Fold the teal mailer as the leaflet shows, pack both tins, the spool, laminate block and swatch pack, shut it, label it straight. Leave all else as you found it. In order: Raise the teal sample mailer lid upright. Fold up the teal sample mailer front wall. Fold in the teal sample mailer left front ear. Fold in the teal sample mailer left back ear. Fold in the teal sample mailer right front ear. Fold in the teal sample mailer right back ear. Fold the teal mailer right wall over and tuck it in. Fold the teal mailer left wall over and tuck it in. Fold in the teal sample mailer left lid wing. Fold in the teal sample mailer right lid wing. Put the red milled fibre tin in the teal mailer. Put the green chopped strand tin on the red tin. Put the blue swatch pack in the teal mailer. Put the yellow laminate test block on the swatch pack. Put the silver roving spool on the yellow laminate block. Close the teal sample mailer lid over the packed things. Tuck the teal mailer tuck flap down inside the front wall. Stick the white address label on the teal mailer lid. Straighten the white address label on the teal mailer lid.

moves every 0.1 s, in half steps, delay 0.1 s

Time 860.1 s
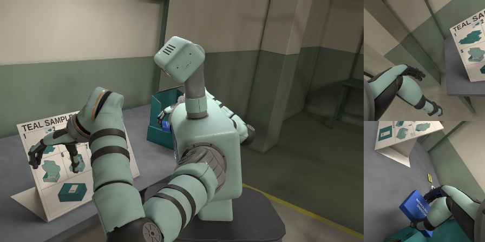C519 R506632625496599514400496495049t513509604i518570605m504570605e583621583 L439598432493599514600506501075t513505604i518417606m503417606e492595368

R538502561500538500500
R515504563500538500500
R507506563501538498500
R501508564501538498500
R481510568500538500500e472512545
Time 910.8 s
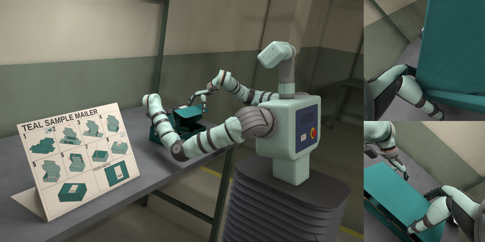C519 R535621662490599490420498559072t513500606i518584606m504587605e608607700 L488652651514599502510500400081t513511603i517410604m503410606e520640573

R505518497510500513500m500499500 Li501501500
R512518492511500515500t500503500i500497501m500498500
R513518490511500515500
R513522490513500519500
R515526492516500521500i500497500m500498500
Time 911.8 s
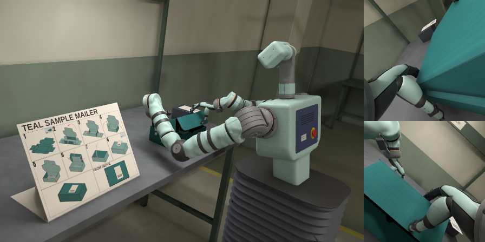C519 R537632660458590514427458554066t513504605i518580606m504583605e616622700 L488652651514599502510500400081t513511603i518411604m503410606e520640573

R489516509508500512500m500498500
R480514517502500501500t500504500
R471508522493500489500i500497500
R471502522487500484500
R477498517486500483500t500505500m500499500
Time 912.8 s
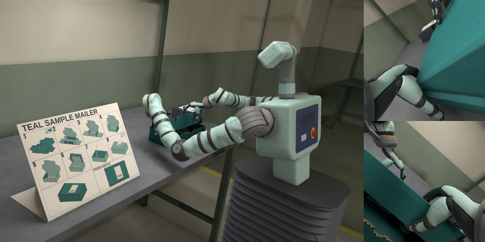C519 R527636668474597502421478558064t513503605i518579606m504581605e613615701 L488652651514599502510500401081t513511603i518411604m503410606e520640573

R504514498502500504500t501502500
R511516493506500508500t501502500i500501500m500501500 Li500501500
R513514490t501502500 Li500502500
R512512492t500502500 Li500504501
Li500504501
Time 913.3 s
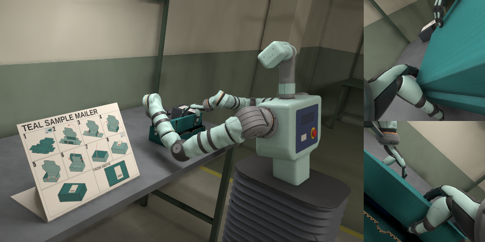C519 R529639667471596504422474557071t513500604i518583605m504585605e614618701 L488652651514599501510500400081t513511603i518413604m503410606e520640573

Li500505502
Rt500504501i500496501 Li500505502
Rt500505501 Li500506502
R503504500497500497500 Li500507502
R502508501494500492500t501511501i499494501m499495501 Li500505501
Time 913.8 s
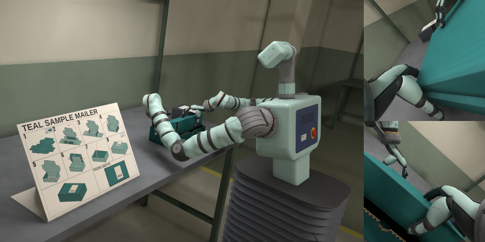C519 R529639667472596504422475557072t513499604i518582605m504585605e615618701 L488652651514599502510500401081t513511603i517417606m503410606e520640573

R510512495494500492500
R526512482498500499500
R532512477498500496500m499493500
R527510481493500489500i500494501m500493501
R519512487490500487500t500507500i500494501
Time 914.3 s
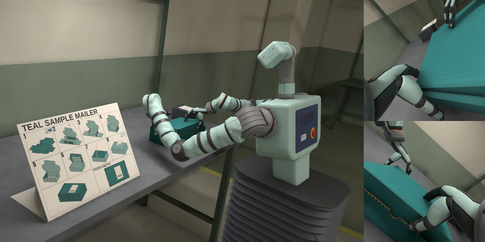C519 R534642663477597500421481558061t513507605i517578606m503583605e615620700 L488652651514599501510500400081t513511603i517421606m503410606e520640573

R513514490491500489500t500502500i500495500m500495500 Li501501500
R509512492494500492500t499490499i500504499m500496500
R508510494497500495500 Li501500500
Rm500497500 Li501499500
hold
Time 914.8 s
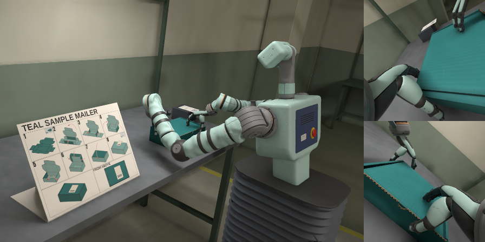C519 R536645661483598496420488559068t512500605i517579605m503582605e615621700 L488652651514599501510500400081t513511603i518420606m503410606e520640573

R503496500500500500500m500496500
Rm500495500
Rm500496501
Rm500498501
Rm500499501 Li500499500
Li499500500
R501502498
R503506497498500499500m500500499 Li500500499
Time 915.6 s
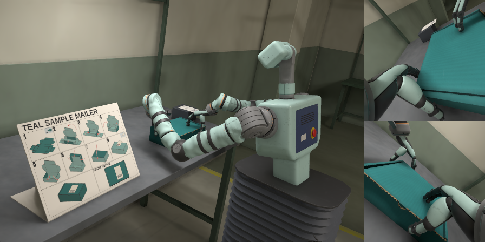C519 R536645661482598496420488559067t512499604i517580605m503578605e615621700 L488652651514599501510500400081t513511603i517419606m503410606e520640573

R504508498497500497500m500501500
Li500501500
Li500502501
hold
Rt500502500i500498500m500497501 Li500503501
R501500498t500507500i500493500m500492501 L494488498i500502501
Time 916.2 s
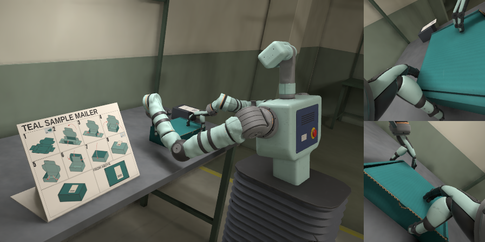C519 R536645661483598496420488559068t512500604i517579605m504580604e616621700 L488652651514599502510500400081t513511603i517420606m503410606e520640573

R501492498t500513500i500487500m500487501 L487474497
R501478498t500512500i500487500 L487452491i501495499
R503462500t500512500i500488500m500488500 L491430482i501491498
R507442519503500503500t500504500i500495500m500495500 L506422468501494496500i500491498
R511428549508500506500t500503500i500496500m500495500 L522426458502484491500i500494498
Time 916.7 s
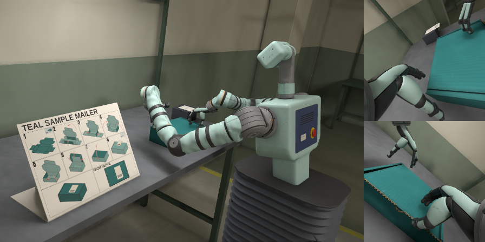C519 R536638663483598496420488559036t513515604i517563605m504565605e615617702 L485639647515599502512500401081t513511603i518413605m503410606e514633571

R516440574511500512500t500503500m500496500 L529448454503478487500
R518468594514500514500t501500500i500499500m500499500 L530472455504474483500e499512455
R518488602517500514500t501509499i500494499m500497499 L529486456505470478500e506520455
R519492605518500516500t500502500i500499500m500499500 L528494455505470478500
R520492603517498517500t500507498i500496499m500497499 L520496467503478484500
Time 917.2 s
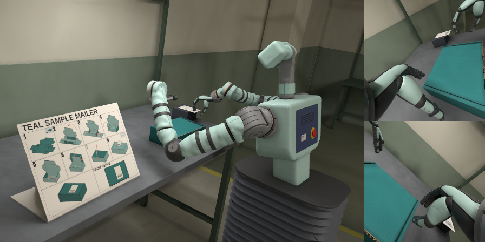C519 R540629689470595509422471555027t513520604i517558605m504561605e632614711 L493631635528595512537501407081t513511603i518413605m503410606e514636557

R520492603515498516500t499498500i500502500m499500500
R519492605517500514500 L504498498
R519492605518500516500m500501501e565492513
R520492603517500517500e560490509
R518490602517500517500
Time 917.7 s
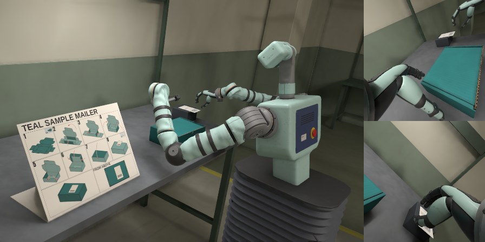C519 R544628719457587523427451548029t513519604i517560605m504561605e652613715 L494631633531594513540500408081t513511603i518413605m503410606e514636555

R518490602517498517500
R520492601515498516500
R514494570511500512500 L501498498
R506496526
hold
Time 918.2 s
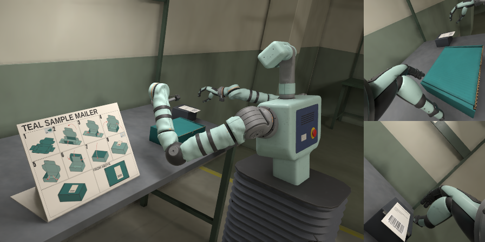C519 R547626740448579532433439542030t513518604i517560605m504561606e661612716 L494631633531594513540500408081t513511603i518413605m503410606e514636554

hold
hold
hold
R500498497
R498498496 L500498497
R498496496
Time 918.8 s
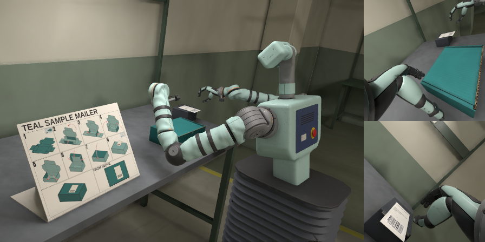C519 R547626739448579532433439542030t513518604i517560605m504561606e660613715 L494631633531594513540500408081t513511603i518413605m503410606e514636554

R500496497
hold
hold
R510524488507500511500
R519552477515500523500
R525560474516500527500
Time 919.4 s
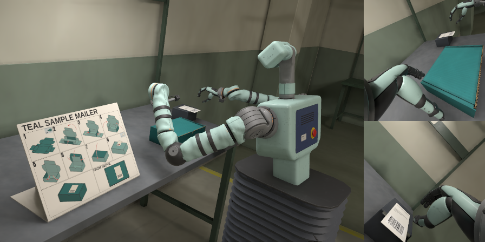C519 R548630738443575535436434540030t513518604i517560605m504561606e663622712 L494632633531594513540500408081t513511603i518413605m503410606e514636554

R521560476516500527500
R509560487518500528500e504610430
R494558500518500526500e482604425
R478540510
R470518517
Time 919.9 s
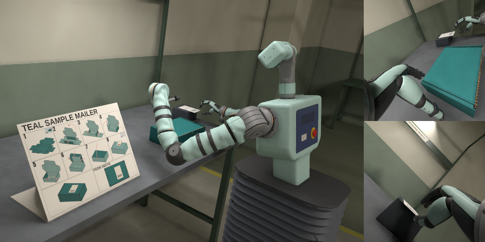C519 R549646735428554543454416528030t512518604i517560605m504561606e663647697 L494632633531594513540500408081t513511603i518413605m503410606e514636554

R470500517
R478496513
R489496507
hold
R501496498502500501500
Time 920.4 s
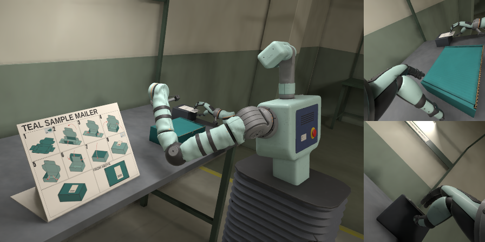C519 R543647739428554544454416528030t512518604i517560605m504561606e657647697 L494632633531594513540500408081t513511603i518413605m503410606e514636554

hold
hold
R503494500t500502501i500499501m500497500
R504494501t500505501i500497501m500494500
Rt500505500i500496500
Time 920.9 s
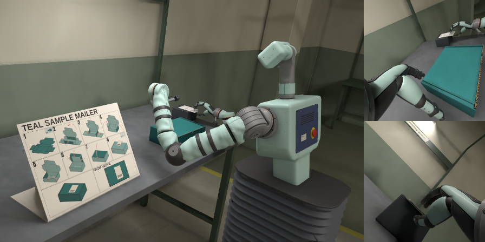C519 R543646739428553544455415528026t513520605i517559606m504558606e657648697 L494632633531594513540500408081t513511603i518413605m503410606e514636554

Rt500506500i500494500m500494500
Rt500506500i500494500m500494500
Rt500505500i500495500m500494500
Rt500506500i500494500m500494500
Rt500506500i500494500m500494500
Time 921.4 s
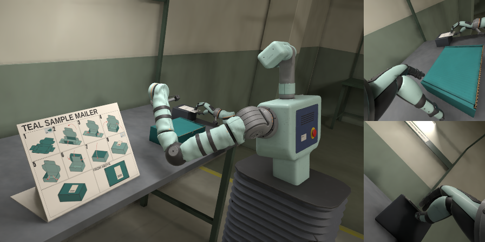C519 R543646739428553544455415528010t513528605i517551606m504549606e657648697 L494632633531594513540500408081t513511603i518413605m503410606e514636554

Rt500506500i500494500m500494500
Rt500506499i500493499m500494499
Rt500504499i500496499m500498499
Rt501509496i500495497m500496497
Rt502515494i500492496m500494496
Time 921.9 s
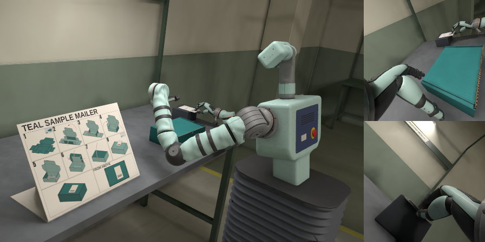C519 R543646739428553544455415527000t513533605i517545605m504546606e657648697 L494632633531594513540500408081t513511603i518413605m503410606e514636554

Rt502516493i499491496m500493496
Rt501514494m500492496
hold
Rt502512495
R504492498i500491496 L504496498500498500500t500495501i500505500m500506499
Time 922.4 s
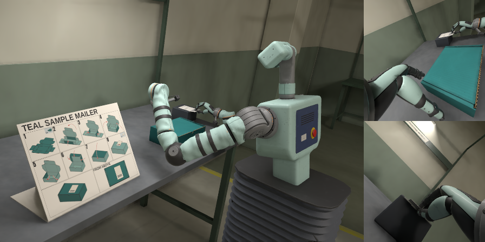C519 R543646739427553544455415527000t512535604i517545605m503546606e657648697 L494632633531594513540500408081t513511603i518413605m503410606e514636554

R507482498 L508496494500496500500t500489501i500510500m500511499
R508462496498500499500 L509496492500496500500t500487501i500509500m500512500
R514434493495500496500 Lt500487500i500506498m500513500
R516414490494500492500 Lt500488500i500507499m500512500
R519406487493500486500e518400560 Lt500488500i500511500m500512500
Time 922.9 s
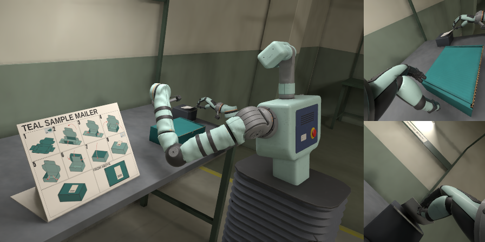C519 R545633738429556543452417530000t513535603i517544604m503543604e661637705 L495631632531594514542500409054t513494604i517426605m503428605e514637553

R509418468493502486500e504416545 Lt500487500i500513500m500512500
R486444436e474468518 Lt500489500i500512500m500512500
R469462416497502497500e449506499 Lt500490500i500512500m500512500
R464468409498502499500e435518490 Lt500490500i500510500m500507500
R468476405500502497500t500512495m501496498e433524483 Lt500497500i500506500m500505500
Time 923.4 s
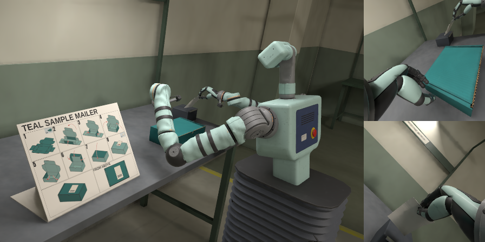C519 R541619721434562542448422534000t513535603i517544604m503543604e653628710 L495631632531594514542500409020t513477605i517445606m503445605e514637553

R473488401e434532476 Lt500496500i500503500m500503500
R479494401e435538468 Lt500498499i500503499m500501500
R479496401500502500500e435538463 Lt501490497i500508498m500503499
R479496401e431536455 Lt500498500i500502500m500501500
R480496399e432532447 Lt500493498i500504499m500502499
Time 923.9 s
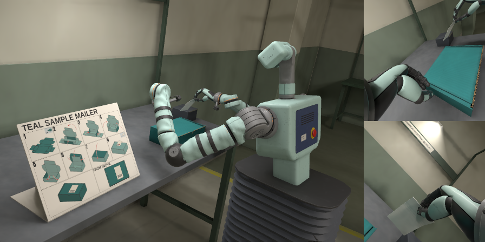C519 R534618694435563543447422535000t513536603i517544604m503543605e635638700 L495631632531594514542500409007t513470603i517452604m503449605e514637553

R480496399498502499500e433530443 Lt499503501i500496501m500500501
R479496401e432526437
R479496401e434522433
R479494401498502499500e436516427 Lt500502501
R485494425e450508442
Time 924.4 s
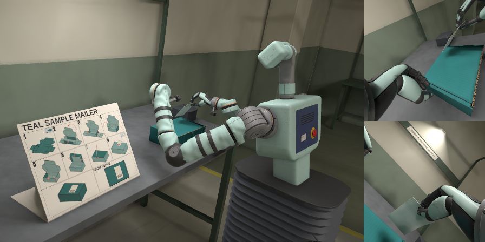C519 R528618666437564543447423536000t513536603i517544604m503543605e617645681 L495632632531594514542500409011t512473604i517449605m503449606e514637553

R496494465
hold
hold
R503498503
hold
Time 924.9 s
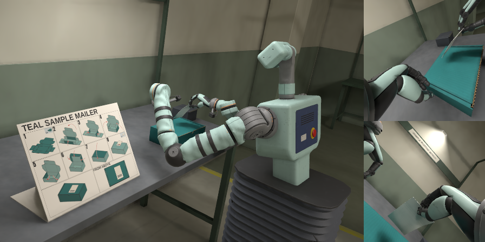C519 R527617662437564543447424537000t513536603i517544604m503543605e614646678 L495632632531594514542500409012t512473605i517449605m503449606e514637553

hold
hold
R503498503
hold
hold
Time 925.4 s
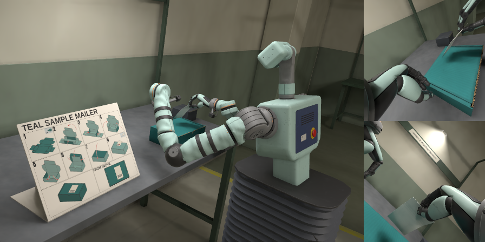C519 R527617662437564543447424537000t513536603i517544604m503543605e614646678 L495632632531594514542500409012t512473605i517449605m503449606e514637553

Rt499511495
R500498500502500501500
R487508510507496501500
R472520521514492502500
R468526525516490503500
R469524524514488502500
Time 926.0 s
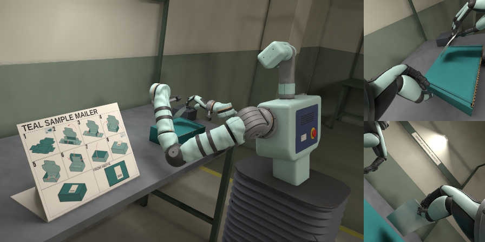C519 R521622666434560546446420527000t513535603i517544604m503543605e616642684 L495632632531594514542500409012t512473605i517449605m503449606e514637553

R483514514509492502500e507478529
hold
hold
hold
hold
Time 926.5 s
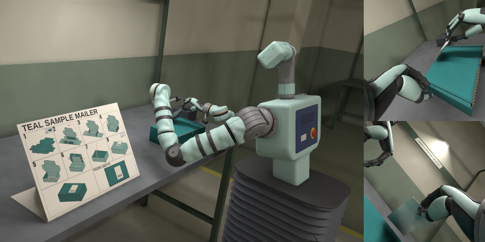C519 R519624668432557546446419522000t513535603i517544604m503543605e617640688 L495632632531594514542500409012t512473605i517449605m503449606e514637553

hold
R513512490499508507500
R527526481498514514500
R532532475501510514500
R532536477505504510500
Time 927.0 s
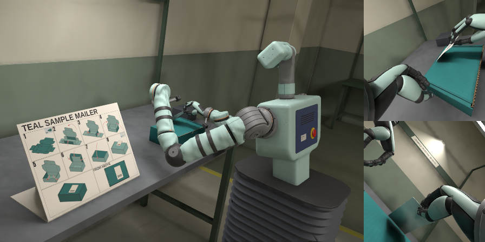C519 R523629664431552550454415526000t513535603i517544604m503543605e619647683 L495632632531594514542500409012t512473605i517449605m503449606e514637553

R527538484505500507500
R520536488503500505500e520512498
R516532490502500504500e514508499
R514528493503500503500e513508498
R510522495503500503500e510506498
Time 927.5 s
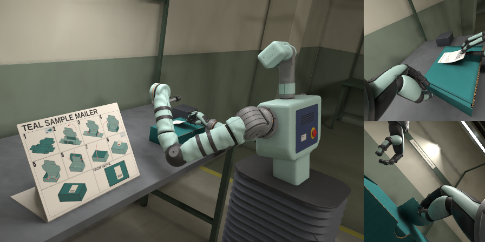C519 R528639661429547552458412523000t513535603i517544604m503543605e625651682 L495632632531594514542500409012t512473605i517449605m503449606e514637553

R507514498502500504500
R504508498
R503502500
hold
hold
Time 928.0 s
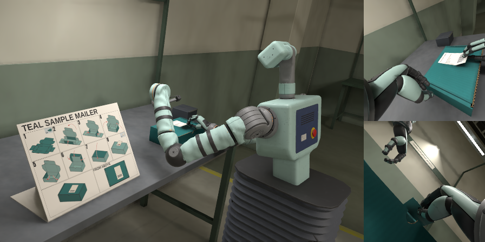C519 R528641661428546552460411522000t512535603i517544604m503543605e626652681 L495632632531594514542500409012t512473605i517449605m503449606e514637553

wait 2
L524500539498494509500
L543502579496488517500e510508566
L552502594496488520500e512508581
L552502594496488523500e515502581
R503496500502500501500 L551502591496486523500e519498582
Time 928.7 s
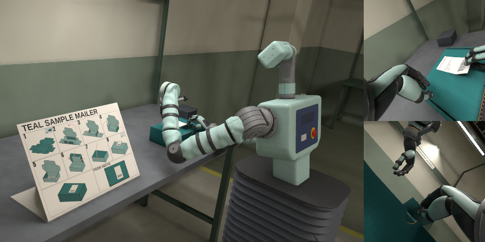C519 R528641661428546552460411522000t512535603i517544604m503543605e626652681 L503633648518597513549502413012t512473605i517449605m503449606e516637568

L553504589496488520500e525496582
L556524579497492513500
L556540564499496507500
L539540531
L523530504
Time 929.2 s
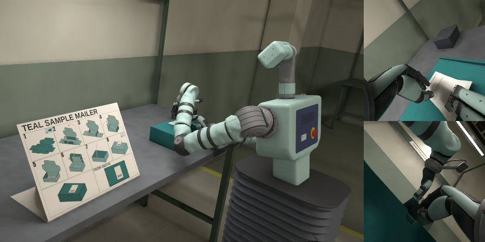C519 R529641661428545553460411522000t512535603i517544604m503543605e626652681 L516640669505599511555506417012t512473605i517449605m503449606e523639583

L512522495
L507514495
L504510495
hold
L501506498t500501500
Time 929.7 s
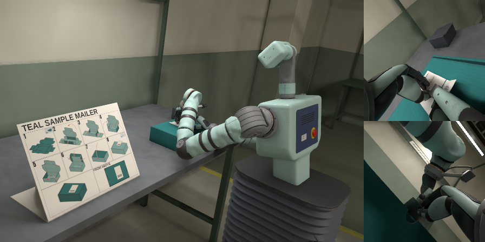C519 R529641661428545553460411522000t512535603i517544604m503543605e626652681 L518644668504599511555507417011t513472604i517449605m503448605e525642581

hold
Rt499508497i500493497
R501494498t500503499i500498499m500499499 Lt500501500m500499500
R500492500t500499500i500501500m500501500
R500490500t500499500i500502500m500502500
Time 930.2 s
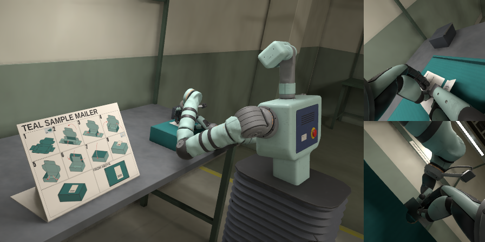C519 R528641661428545553460411522000t512534603i517544604m503544605e626652681 L518644668504599511555507417011t513472604i517449605m503448605e525642581

R501490498t500499500i500502500m500502500
R501490498t500499499i500503500m500503500 Lt499502501
R503490500t500496499i500506500m500507500
R503490500t500490500i500510501m500511501
Rt500490500i500509501m500510501 Lm500500501
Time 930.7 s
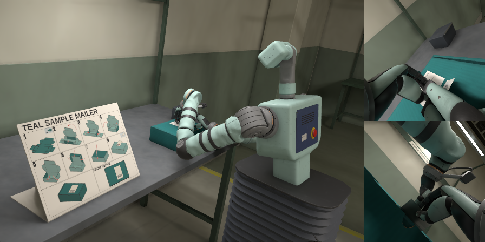C519 R528639661428545553460411522010t513527604i517549604m503549605e626651682 L518644668505599511555507417011t513472604i517449605m503448605e525641581

Rt500491500 Lt499503501
Rt500493500i501503500
hold
Ri501503501
Rt499499500 Lt499504500
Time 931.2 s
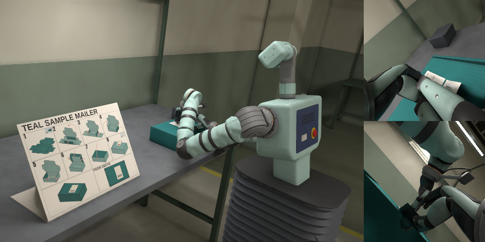C519 R529639661428545553460411522028t513516604i518556605m503558606e626651682 L518644668505599511555507417011t513472605i517449605m503448605e525641581

Rt499501500
R503498497i500503500
R509498492t499502500
R519498487t499503500i500503500 Lt499503501
R527496481t499504500i500501500
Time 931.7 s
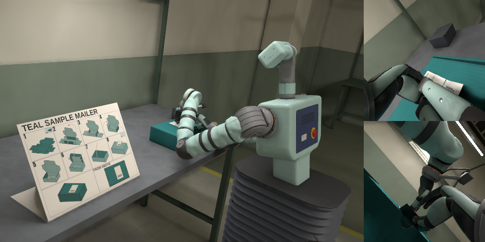C519 R529639660428545553460411522030t513516605i518559605m503558606e627652681 L518644668505599511555507417012t513474604i517449605m503450605e524641581

R524494484t499505500i500499500
R515494489i500498500 Lt497498500
Rt498504499 Lt497496499
Rt499504499 Lt497495499
Lt497494499
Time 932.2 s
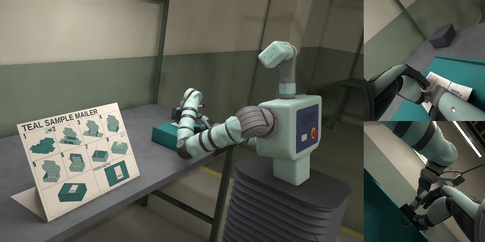C519 R533639658428545553460411521026t512519605i518558605m503558606e628654680 L518644668505599511555506417017t514478605i517449605m503448606e524641582

R504496498 L500510500t496493499
L500512500498500499500t496492499
R505498497e497498503
R508498494 L497514500t497492498m500500499
R511498493t500501500 Lt497493498
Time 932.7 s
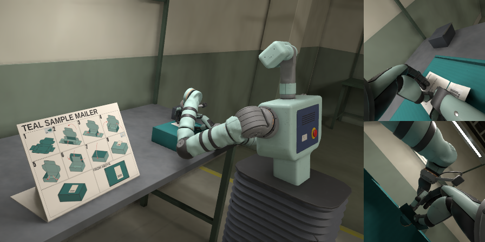C519 R534639657428545553460411521023t512522604i518557605m503558606e628654680 L519644668506599510555505417014t512475605i517449605m503448605e525641582

R512500492t501499500 Lt498493498
R513498490
R512494489 Lm500500501
R509494492 Lt498493498
hold
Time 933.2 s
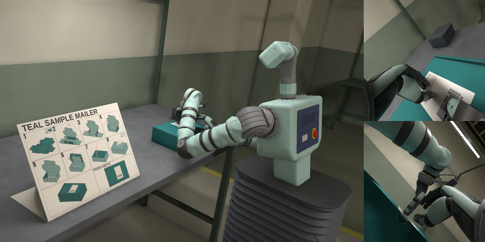C519 R537638654428545553460411521024t513521604i518557605m503558606e630655679 L519644668506599510555505417012t512473604i517449605m503449605e525641582

Lt499495499
hold
Lt500499500m500497502
L498510499498500499500
Lt500501500m500497502
R498500499 Lt501501501
